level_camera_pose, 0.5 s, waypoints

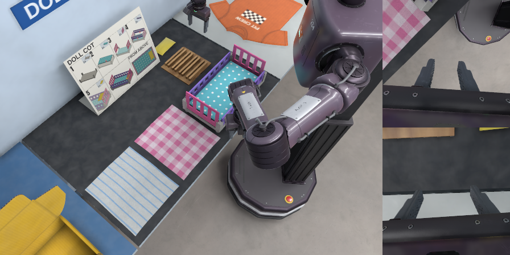R 38 1112 1257, 0 100 0, -81 0 59, 83. L 184 1064 598, 0 100 0, 100 0 7, 40. Base. Camera 1203, 0 86 51, 100 0 0
R509778564500600500419500559083 L546766399500600500600500507040 B500500500

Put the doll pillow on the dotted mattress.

R508778564500600500419500559083 L545766399500600500600500507040 B577533499
